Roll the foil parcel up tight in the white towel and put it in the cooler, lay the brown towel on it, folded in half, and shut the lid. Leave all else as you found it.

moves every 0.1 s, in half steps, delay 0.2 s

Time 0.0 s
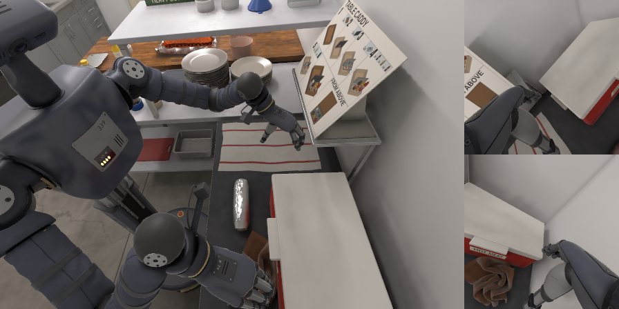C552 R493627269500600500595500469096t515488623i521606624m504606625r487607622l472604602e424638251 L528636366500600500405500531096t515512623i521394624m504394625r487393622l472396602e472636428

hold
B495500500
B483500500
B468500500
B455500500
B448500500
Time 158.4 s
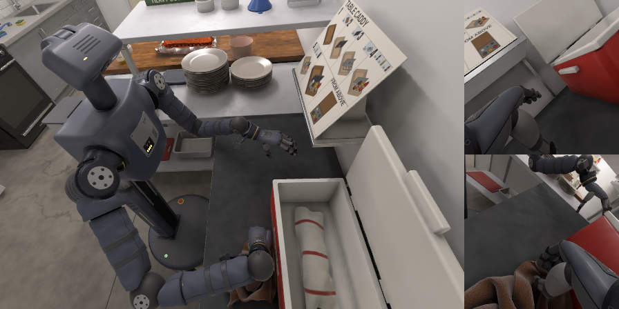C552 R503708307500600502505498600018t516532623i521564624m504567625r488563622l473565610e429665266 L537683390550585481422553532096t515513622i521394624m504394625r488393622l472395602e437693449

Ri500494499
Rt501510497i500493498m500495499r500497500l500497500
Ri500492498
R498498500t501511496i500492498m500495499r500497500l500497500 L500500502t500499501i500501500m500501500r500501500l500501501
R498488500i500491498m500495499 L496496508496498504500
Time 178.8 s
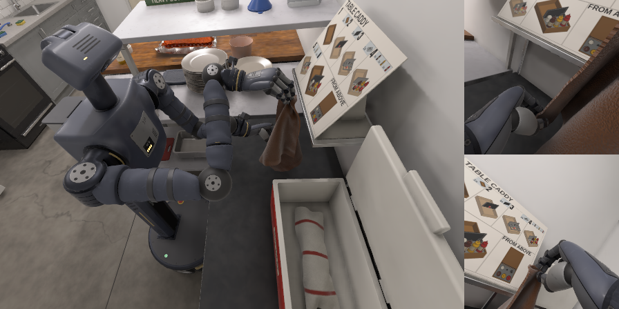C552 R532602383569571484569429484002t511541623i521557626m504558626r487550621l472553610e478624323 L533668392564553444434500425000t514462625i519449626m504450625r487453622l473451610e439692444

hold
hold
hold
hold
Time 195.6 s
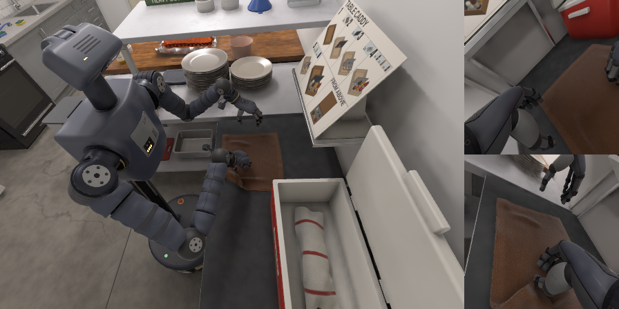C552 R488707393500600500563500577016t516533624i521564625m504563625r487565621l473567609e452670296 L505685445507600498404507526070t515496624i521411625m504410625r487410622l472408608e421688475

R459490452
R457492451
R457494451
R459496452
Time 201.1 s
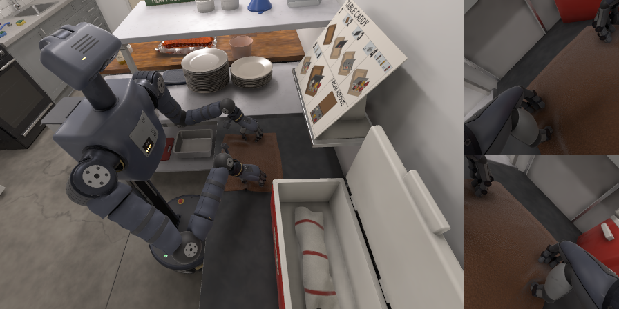C552 R504708376501600500598499519042t515520624i521573624m504582625r487579622l472581609e450672296 L506708438502600499403502523039t516476623i521425625m504419625r487421622l472419609e413693469

Ri500492499m500491500r500492500l500493500 Lt500492499i500510499m500509500r500508500l500507500
Rt500503500m500493500r500493500l500493500 Lt500500501i500506500m500506500r500507500l500506500
Rt500497501i500498500m500494500r500494500l500494500 Lt499504502i500503500r500505500l500505500
Rt499494502i500500501r500495500l500495500 Lt499505502i500502500m500504500r500505500l500505500
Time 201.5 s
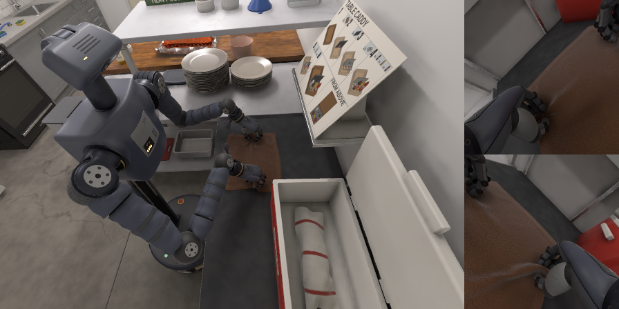C552 R504708375502600500598498518018t516536621i521564624m504574624r487570622l472572609e449673296 L507708438502600499403502523018t516464621i521434624m504428624r487431622l472429609e413693469

Rt499493502m500495500r500496500l500496500 Lt499506502r500504500l500504500
Rt499494502i500501501m500496500 Lt499506501
R496504500500500502500t499494502r500497500l500498500 Li500502500r500502500l500502500
Rl500498500 Lt500505501m500502500
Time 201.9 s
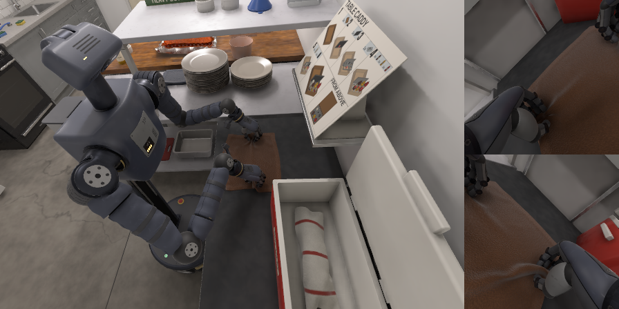C552 R504708375502600500598498518020t516532622i521563624m504572625r487564622l473566609e449673296 L507708438503600499403503523021t516468623i521434625m504430625r487436622l472435609e413693469

Rt500495501 Li500501500
Rm500496500 Lt500504501
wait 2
R496502500t500501500i500499500m500495499 L496502502t500498500i500503500m500503500
R496500500t501509498i500495499m501493498 L496498502t501491498i500507499m500505499
R496498500t501516495i500491497m501491497 L496498502t501484495i500511497m500507498
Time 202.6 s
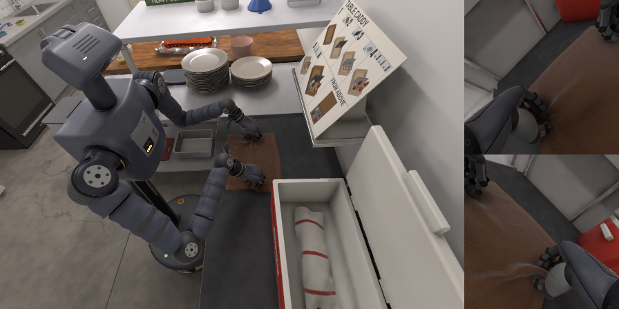C552 R504708376502600501598498518023t515529623i521563625m504571626r487562622l473564609e449673296 L507708438503600499403503523024t515471623i521434625m504431625r487438622l472436609e413693469

Rt501516495i500491497m500492498r500498500l500499500 Lt501484495i500511497m500507498r500502500l500502500
Ri500493498m500494499r500497500l500498500 Lt501488497i499508498m500505499r500503500l500503500
Rt501508498l500497500 Li499507498m500504499
Rt501509497i499493498m500496499r500497500l500497500 Lt501491497i499508498m500505499r500503500l500503500
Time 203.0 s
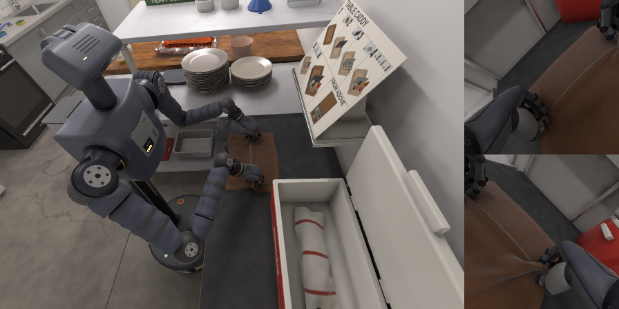C552 R504708376501600500598498518006t516540621i521558623m504563624r487561622l473563609e450673296 L506708438502600499403502523007t516460621i521440624m504437624r487439622l472437609e413693469

Lt501490496i500509497r500503500
Rt500510496i499491498m500496499r500498500l500498500 L500500500i500510497m500505499l500502500
Rl500498500 Lr500502500l501502500
R500496498r500498500 L500496500t501489496m501505499
R500488498t501512496i500491497m500496499l500498500 L500490500i499510497r500502500
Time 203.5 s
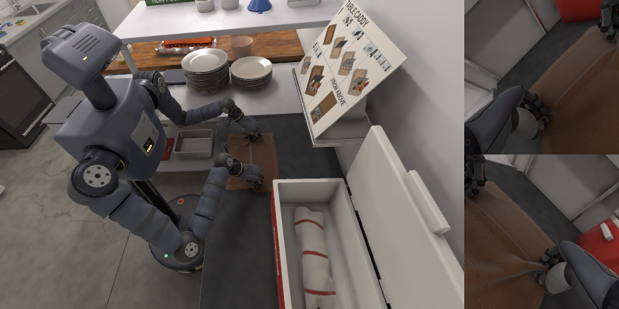C552 R504708376501600500598499518004t516540621i520558624m504561624r487558622l473559609e450672296 L506708438502600499403502523005t516460621i521441624m504439624r487443622l472441609e413692469

R500478500500500498500r500498499 L500478500500502498500t501488496m501505499l500501500
R500468502i500490497 L500466500i499511497r500502500l500502500
R498462502500500496500t501513495m500496499r500498500l500498500 L498460500498502496500t501487495m500505498
R500460500 L500460500i500512496m500505498r500502500l500502500
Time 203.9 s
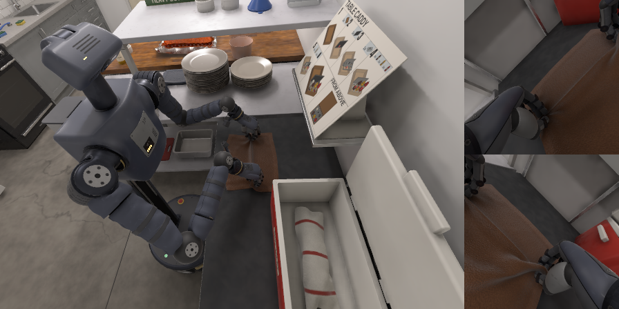C552 R504704375502600501598498518004t516540622i521557625m504559624r487556622l473557609e450672296 L506704438502600499403503524004t516460622i520441625m504441625r487445622l473442609e414692469

R500464500500500498500t501514495i499489496m500496499r500498500 L500466500500502498500t501486495m500506498
R500476500500500498500m500496499 L500476500e512500497
R498488500l500499500 L498486498i499512496l500501500
Rt501515494i500488496m501495498r500499500 Lt501485494r500501500
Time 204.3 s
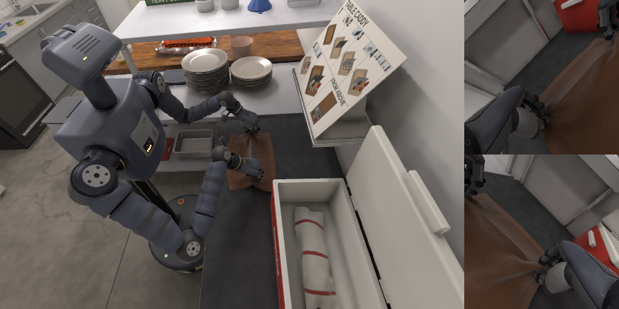C552 R504696376504600501598496518003t516539622i521557625m504559624r487554622l473556609e452670296 L506696438505600499403505525003t517460622i521442625m504442625r487447622l473445609e418691471

L500500500i499513496m500506498l500501500
Rr500499500 Lr500501500l500501500
Rr500499500l500499500 Lr500501500l500501500
Lt501484494i499513495m500506498r500501500l500501500
R500496498r500499500 L500496498500500498500l500501500
R502486494500502498500i499488496 L500486494r500501500l500501500
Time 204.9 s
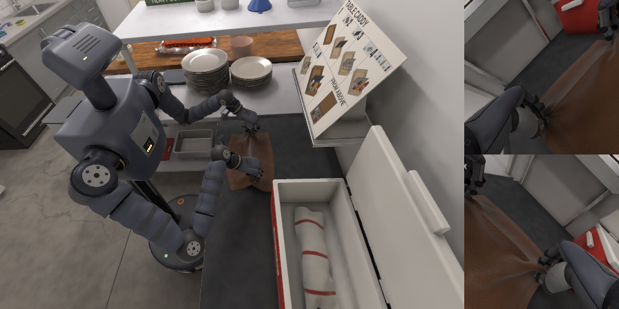C552 R504695376505600501598495518003t517539622i521557625m505558624r487553622l473555609e453669296 L506695438504600499403505525003t517460623i521443626m504443625r487448622l472446609e419691470

R503470486500502494500 L501472488498502496500t501483493i500514495m501506497l500501500
R503450476502504492500e507480478 L503450480496504492500r500501500
R506432468503506490500t501516494m500495499e511472475 L506430472497506490500
R508422464501508488500r500499500 L506420468497506488500
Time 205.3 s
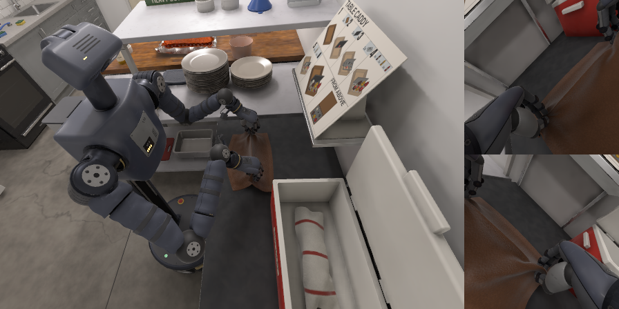C552 R504692374507600501598493517003t517539623i521556626m505558624r487552622l473554609e453669295 L506692437506600498404507526002t516460623i521443626m504443625r487449622l472447609e420691470

R508418462501508486500i499487495l500499500 L506418468495506488500
R506418462501508486500t501517494m500494498r500498500 L506418466495508488500
R506418462501508488500 L506418466495508488500
R506420464501508488500 L506420468497506488500
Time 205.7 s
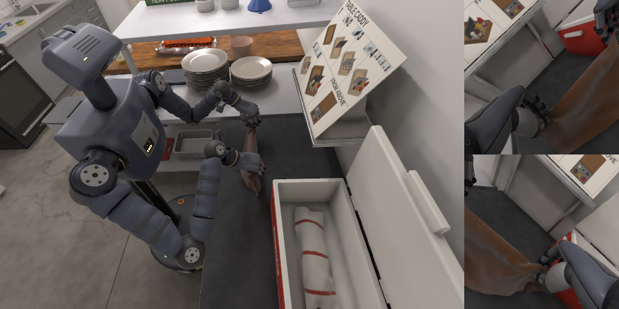C552 R507676367516599502598484512003t517539623i522557626m505557625r487552622l473554609e455663290 L508676430515599495406516530002t518460623i522443626m504444625r487449622l472447609e431689468

R506428466501506488500t501517493i498486495l500499500e511466483 L506428472497506490500
R505448474500504492500m500493497e507472484 L503448480496504492500
R503466484500504494500t501518493e504482492 L501466488498502494500
R500484494i499485495r500499500 L500484494
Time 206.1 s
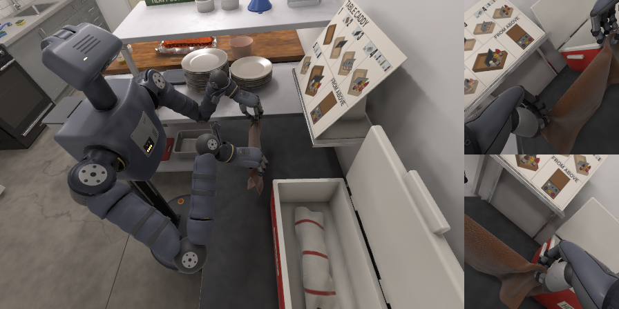C552 R508659359525597502597475506003t517540623i522557626m504557626r487551622l473553609e458656286 L510659423524597491409525534002t518460623i522442626m504444625r487450622l472448609e445684465

Rl500499500
hold
Ri499485494m500493497r501499499
Rt501519492
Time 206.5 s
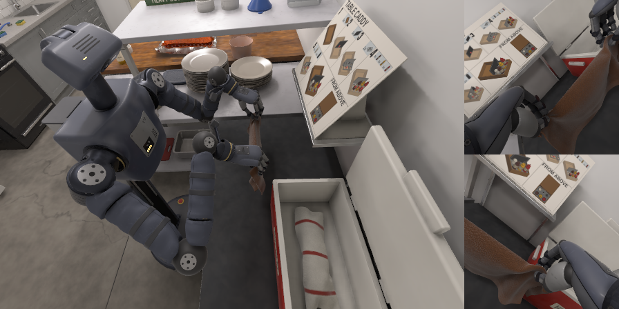C552 R509654357528596502596472504002t516539623i521556626m504557626r487550622l473552609e458654285 L510654421526596490410528534002t518460623i522442626m504444625r487450622l472448609e448683464

Ri498485494
R500500500r500499500
hold
hold
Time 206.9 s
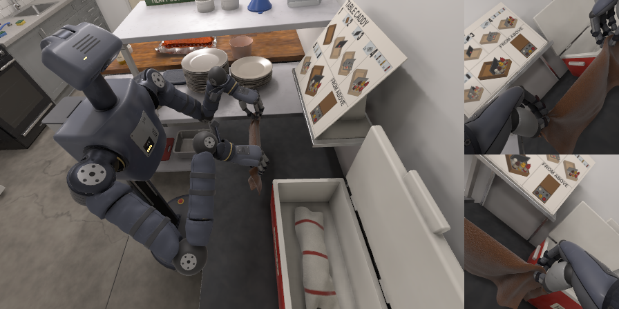C552 R509654357528596502596472504002t517539624i522556626m504556625r488549621l473551609e458654285 L510654421526596490410528534002t518460623i522442626m504444625r487449622l472448609e448683464

hold
hold
hold
hold
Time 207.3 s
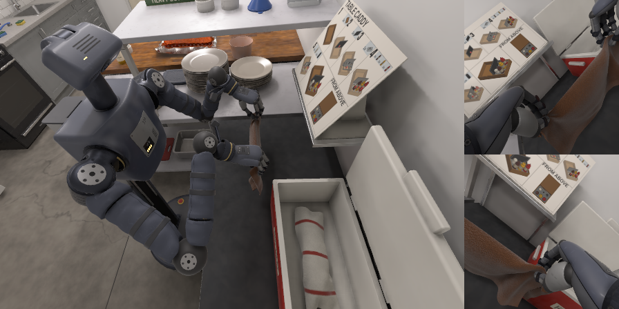C552 R509654357528596502596472505002t516539624i521556626m504556625r488549622l473551609e458654285 L510654421526596490410528534002t518460623i522442626m504444625r487450622l472448609e448683464

hold
hold
hold
hold
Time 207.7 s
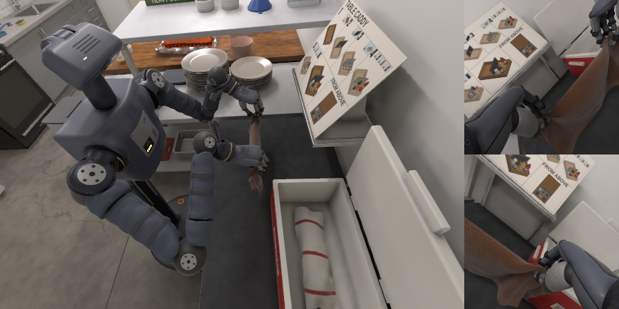C552 R509654357528596502596472505002t516539624i521556626m504556625r488549622l473551609e458654285 L510654421526596490410528534002t518460623i522442626m504444625r487449622l472448609e448683464

hold
hold
hold
hold
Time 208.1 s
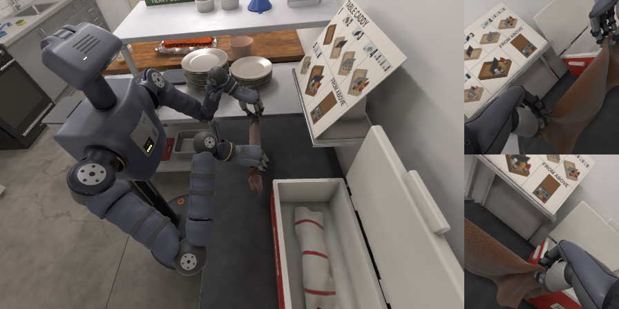C552 R509654357528596502596472505002t516539624i521556626m504556625r488549622l473551609e458654285 L510654421526596490410528534002t518460623i522442626m504444625r487449622l472448609e448683464

hold
hold
hold
hold
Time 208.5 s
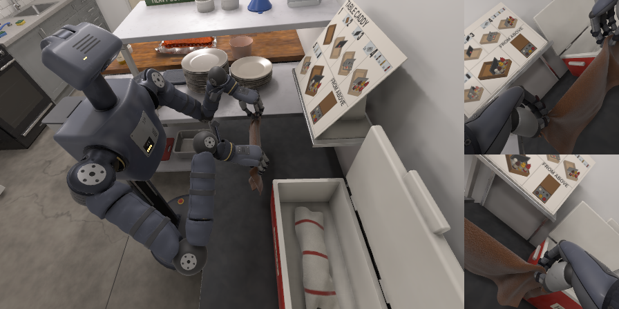C552 R509654357528596502596472505002t516539624i521556626m504556625r488549622l473551609e458654285 L510654421526596490410528534002t518460623i522442626m504444625r487449622l472448609e448683464

hold
hold
hold
hold
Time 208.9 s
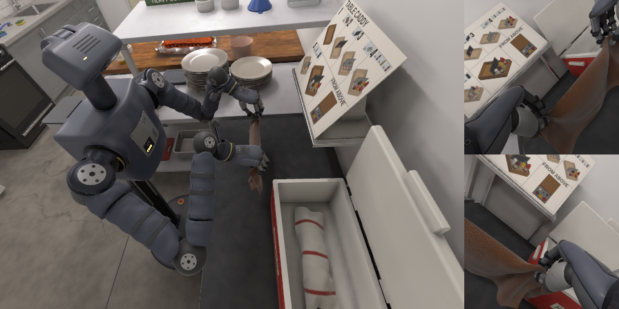C552 R509654357528596502596472505002t516539624i521556626m504556625r488549622l473551609e458654285 L510654421526596490410528534002t518460623i522442626m504444625r487449622l472448609e448683464

hold
hold
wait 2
R501492486500502498500 L501492488498502498500
R504482468500504496500 L504482470498502496500
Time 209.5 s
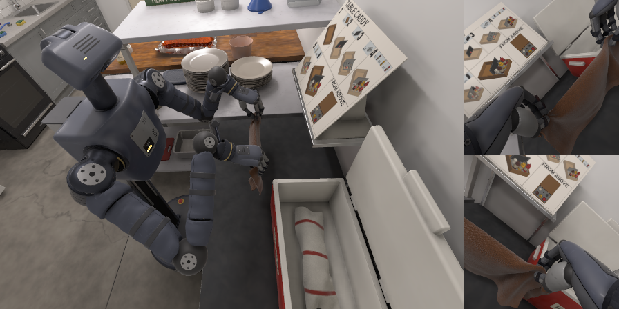C552 R509654357528596502596472505002t516539624i521556626m504556625r488549622l473551609e458654285 L510654421526596490410528534002t518460623i522442626m504444625r487449622l472448609e448683464

R505470444498506494500 L505470446498502494500
R508460424498506492500 L506460424496502492500
R509454412499508490500 L509454414494500492500
R509454408499510490500 L509450410495502490500
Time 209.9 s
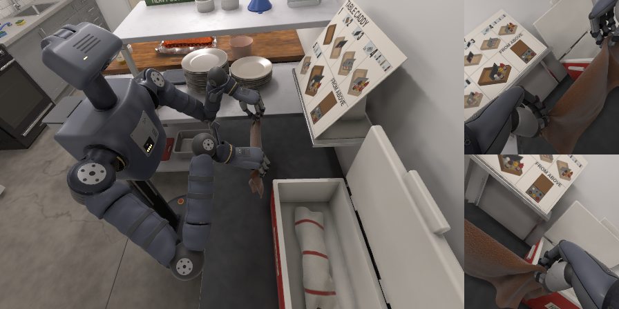C552 R510651351530595501595470502002t516539623i521556626m504556625r488549622l473551609e456652281 L511651415529595489412531535001t518460623i522442626m504444625r487450622l472448609e453681460

R509452410499508488500e455472439 L507450408495502490500e551464445
R511452410499508488500e453470441 L507450410495502490500e552454459
R511450410499510490500 L509450410495502490500e555442477
R511452410499510490500 L511452408495502490500e557430489
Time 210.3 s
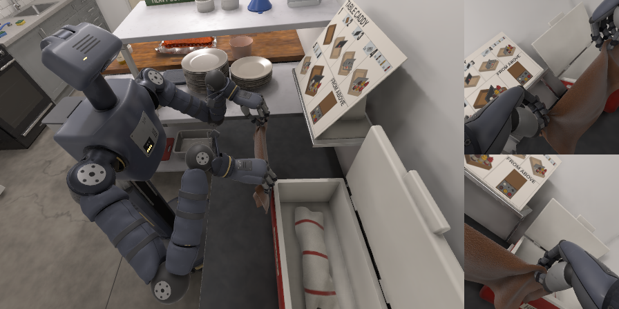C552 R513640331538593498592462497002t516539623i521556626m504556626r488549622l473551609e448647268 L514640395535592485414538535001t518459623i522442626m504444625r487450622l472448609e465675448

R515460411499510488500 L515460409495502488500e549428491
R521470409499512488500 L521468409495504488500e539436484
R529480407497512488500 L529478407493506490500e535438488
R537488408497512486500 L537488406493506490500e533436492
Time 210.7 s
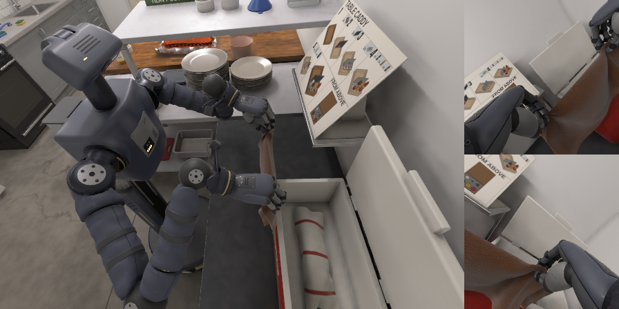C552 R517630312545589495589454490002t516539623i521556626m504556626r488549622l473551609e438641257 L517630375542589482418546535001t518459622i522442626m504444625r487450622l472448609e477660444

R541492408497514486500 L543494408493504488500e523448479
R543494408497514488500 L545494410493504488500e512472459
R545496410497514486500 L547496413493506488500e503490446
R549498419497512486500l499499500 L553498417493506488500e499494448
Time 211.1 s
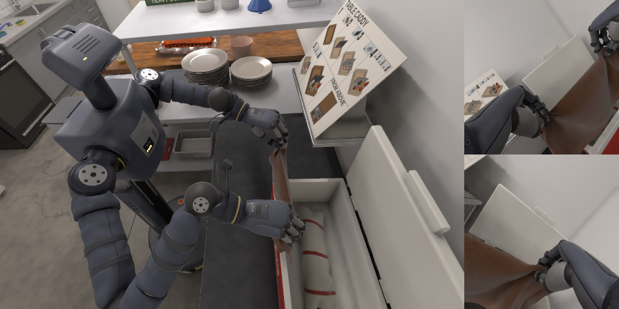C552 R525627291553584488583446483002t515539623i521556626m504557626r488549622l473551609e429640252 L526626355549584478424554535001t518459622i522442627m504444625r487450622l472448609e483647440

R562504435495510486500 L566502434491504485500e498496462
R577508454495506484500 L579510454491502485500e497500474
R588516471495502484500 L590518471491500485500t499485494e497504482
R589524479495500486500 L593526479491500485500
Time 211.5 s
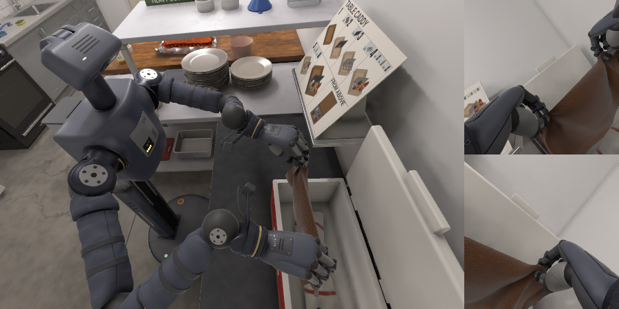C552 R537626273559578482575438477002t515540623i521557627m504557626r488549622l472551609e428641252 L538625337556578472430563535001t518458622i522441627m504444625r487450622l472448609e484644429

R577544482495498488500 L579546482493500490500
R559562483497494490500 L561566483494500494500m500506498l500501500
R539582486500492496500 L541584486498500498500r500501500
R525594487502492502500 L527596489e484530491
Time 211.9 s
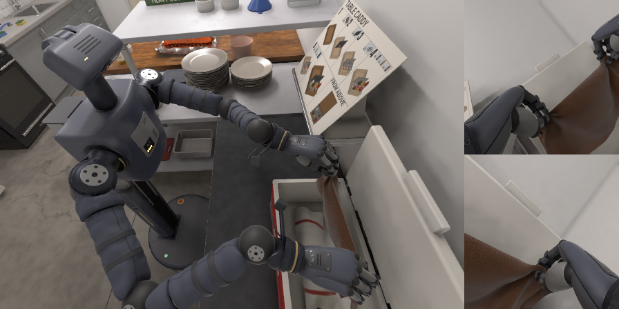C552 R556632268567571479568430480002t515540623i521557627m503557626r488549622l472550609e437647259 L557631332563571468437571532000t519458622i522441627m504444625r487450622l472448609e483646424

R517600491502492506500 L518604493502500504500t499485494i498516494e490518499
R510598497502494508500 L510602497504502508500e494514498
R498592498503494514500 L498592498507500514500e498504502
R484580497505496520500 L484580499509500519500e502498502
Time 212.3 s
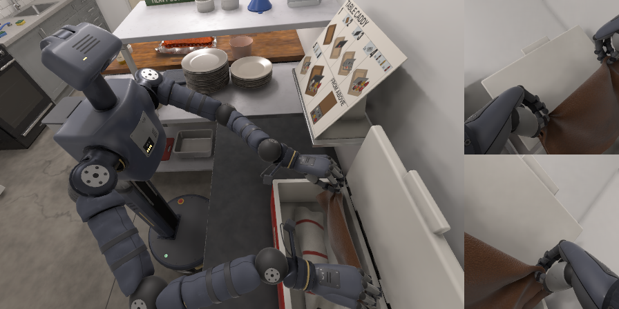C552 R563652265568572484570431484002t515540623i521557627m504557626r488549622l472550609e436653262 L564651329563571468436570532000t518458622i522441627m504444625r487450622l472448609e481651422

R468558498507498526500 L470560500513500525500t499484493
R458540502508500531500 L460542502516500529500
R458522502508500535500t502519493 L458522502518500531500
R462514502508500537500 L462514500518500533500i498516494m500506497e512464495
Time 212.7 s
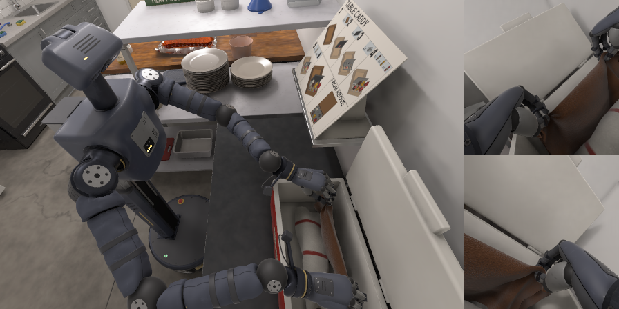C552 R560670265557582488580442484002t515540623i521557627m504557626r488549622l472550609e434653261 L561670329552581473427559536000t518459623i522442627m504445625r487450622l472448609e480651422

R466514500508500537500 L464514498516500533500l500501500e517452491
R468516500508500535500 L468516500518500533500r500501500e513452487
R470520500508500535500i499484494m501492497 L470520500518502533500e509456480
R472524500508500537500 L472524500518500531500m501505498e503460478
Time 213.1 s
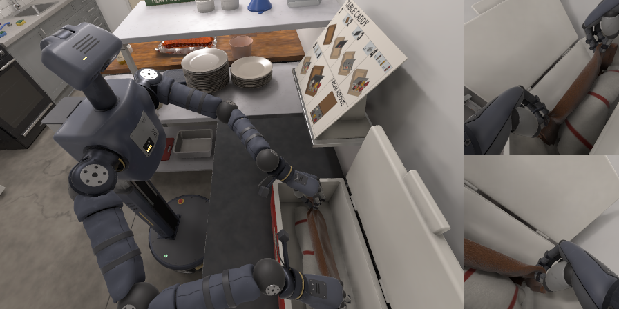C552 R550675265533594493592466481002t515540624i521556626m504557626r488549622l472550609e433647257 L552674329531594484416535542000t518459623i522442626m503445625r487450622l472449609e483645421

R476526501508500535500t502520492r500499500 L474526501516500531500e502464470
R480526501506500530500i500484494 L480526501514500529500e498468468
R486520501505500524500l500499500 L486520501511500521500e498478472
R490512501503500516500 L490514501507500514500e497486480
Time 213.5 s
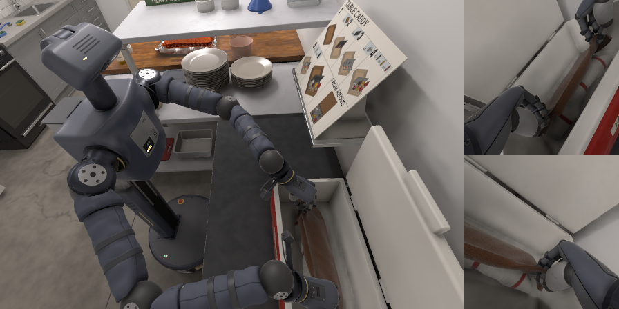C552 R543680265508600498598492480002t515539624i520556626m504556626r488548622l472550609e437644258 L545680329507600496411508545000t518459623i522443626m504446625r487451622l472449609e484636415

hold
R498502500 L498500500502500502500t500483493
R500500500500500500500
R500500500
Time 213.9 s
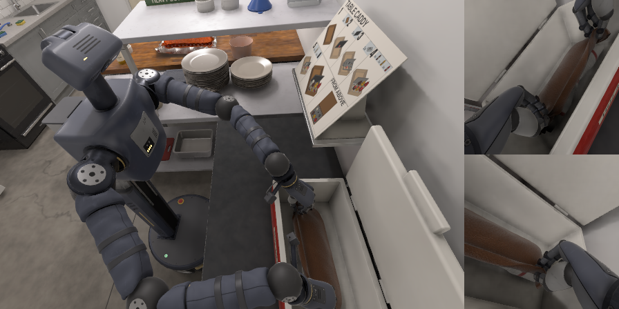C552 R541684266495600501598505480002t516538624i522555626m504556626r488548622l472549609e440643259 L542683329495600502411495545000t518459623i522443626m504446625r487451622l472449609e484633411

hold
L500500502
Rt501517494i498489496m500494497r500502500l500502500 Lt499487496i498512496m500504499r500498500l500498500
R498500500500500502500t500506498i499497498m500499499r500507500l500507500 Lt498498499i498504498m500499500r500493500l500494500e502494502
Rt499498500i499502499m500502499r500507500l500509500 Lt497505501i499500499m500497500r500491500l500491500
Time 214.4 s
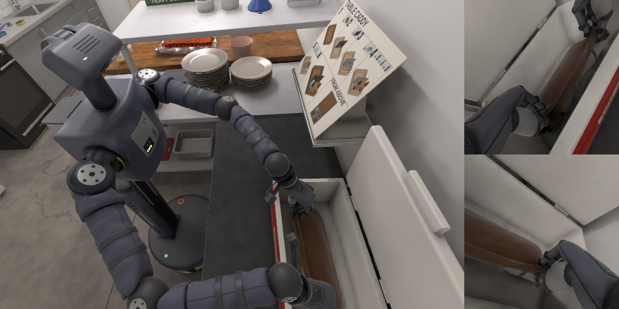C552 R541684266495600501598505480002t516538624i522555626m504556626r488548622l472549609e440643260 L542683329495600502411495545000t518459623i522443626m504446625r487451622l472449609e484632410

R498500500502500502500t499497500i500503499m500502499r500507500l499508500 L500502502502500502500t497506501i499499499m501496500l500494500
R498502502502500502500t499494500i500506499m500505499r500508500l499508500 Lt497509501i500495499m501493500r500492500l500493500
Rt500495500i500505499l500506500 L498502500502500502500t499506501i500496500m500495500r500495500l500495500
R498498500500500502500t500493500i500506500m500506500r500508500l500507500 L498500500t500506500i500494500m500494500r500494500l500493500
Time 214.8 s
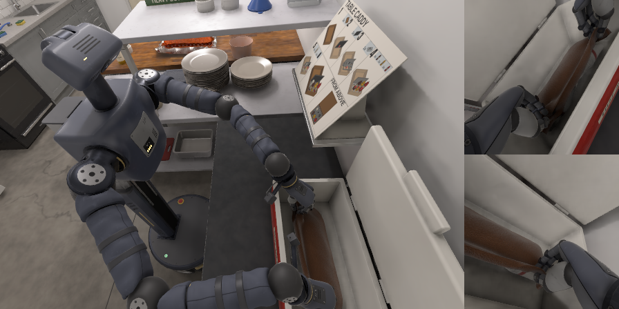C552 R540684266493600501598507480006t515536624i521557626m504558625r488555621l472558609e440643260 L542684329495600503411494545004t516462624i521443625m504443625r487443622l472442609e484632410

R498494500t500496500m500503500l501505500 L500494500m500497500
R500484502t500495500i500505500m500505500r500506500l501506500 L500484502t501505500i500494500m500495500r500494500l500494500
R500472502500500496500r500504500 L500472502498500496500t500503500i500497500m500497500r500497500
R500456502499500490500t500496500i500504500m500504500r500505500l500505500e487484485 L500458504494500492500t500505500i500495500m500496500r500495500l500495500e511476525
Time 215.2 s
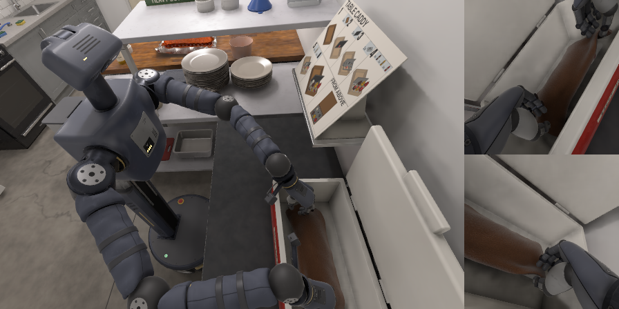C552 R540684266492600502598508480019t515529624i521564625m504564625r488564621l472566609e441643260 L542684329494600504411493545018t515470624i521437625m504436625r487437622l472435609e484631410

R500442504497500484500t500497500m500503500 L500442504493500488500m500497500e516456533
R498424506495500478500 L498426508489500481500e517456545
R496414508493500476500i500501500 L495414510487500477500e515460553
R495410510493500474500 L495412512487500475500
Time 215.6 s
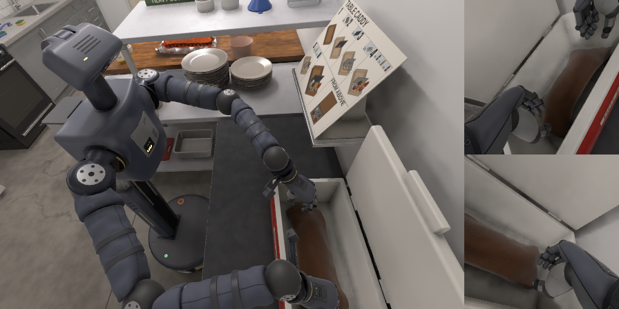C552 R540675266499600501598501480028t515526624i521568625m504568625r488569621l473571609e439640257 L542675330500600500411500545028t515474624i521432625m504432625r487431622l472429609e486626414

R497416510493500474500 L497416512487500477500
R498434506495500480500 L500434508489500481500
R498460506497500488500 L500460504493500488500
R500482502498500494500 L500482500
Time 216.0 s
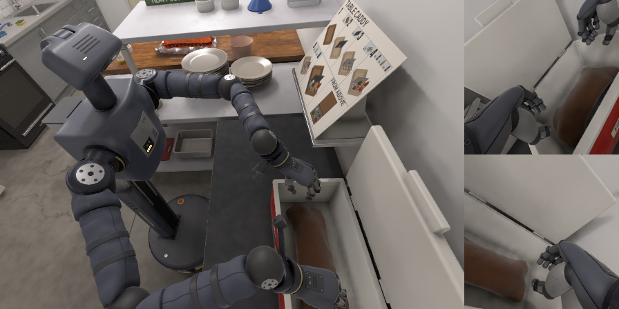C552 R540656268519598496596480480029t515525624i521569625m504569625r488570621l473572609e433636253 L542656332518598491412520544030t515475624i521431625m504431625r487431622l472429609e488618424

L500494500
hold
hold
hold
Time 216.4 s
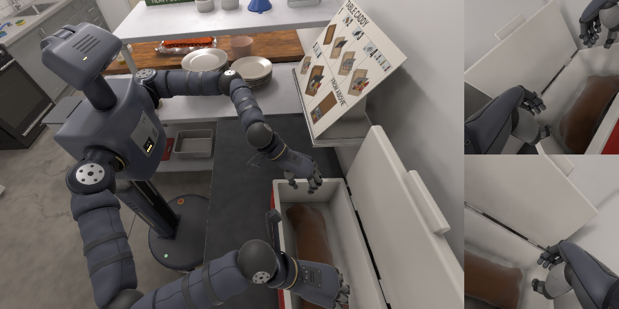C552 R540650268525597495595474481029t515525624i521569625m504569625r488570621l473572609e432635252 L542650332523596488414526543030t515475624i521431625m504431625r487431622l472429609e489617427

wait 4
R506488508500498496500t500499500i500501500m500501500r500501500l500501500 L491498514498498498500
R511472519500498492500t500497500i500502500m500502500r500502500l500502500 L480496531498496494500
R520450531499496486500 L465492554497494490500
R528434542497494482500t500496500i500504500m500503500r500503500l500503500 L454490572495492488500e504500578
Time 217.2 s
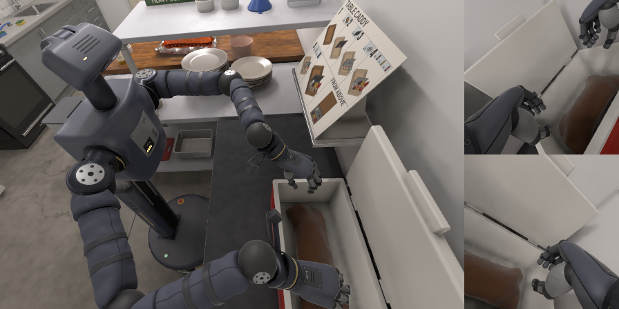C552 R541650269526596495595474481030t515525624i521569625m504570625r488570621l473572609e432636253 L541650333524596488414527543030t515475624i521431625m504431625r487431622l472429609e489617428

R533424548495494478500i500503500r500503500l500503500 L447490583493492488500e499498584
R535420550495492476500t500496500i500504500m500504500r500504500l500504500 L445492587493490486500e495500584
R535420548497492476500 L451504587495488488500
R537420546497492478500t501496500i500503500m500504500r500504500l500504500 L459516588497488488500
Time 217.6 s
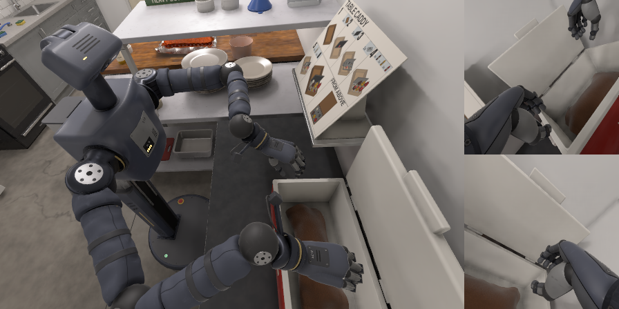C552 R547636277538592495591461485037t515521624i521573625m504573625r488573622l473575609e438634255 L532648347533593486414536537030t515475624i521431625m504431625r487431622l472429609e489617444

R537420548497494478500 L471530589497486490500
R537420550497494476500t500497500i500503500m500503500r500503500l500503500e537482524 L479540589496484492500e478526567
R537422550497492476500m500502500r500502500l500502500 L484538577498486494500e479522555
R538424544497492478500t500497500i500503500m500503500r500503500l500503500 L489530559500490494500e482520541
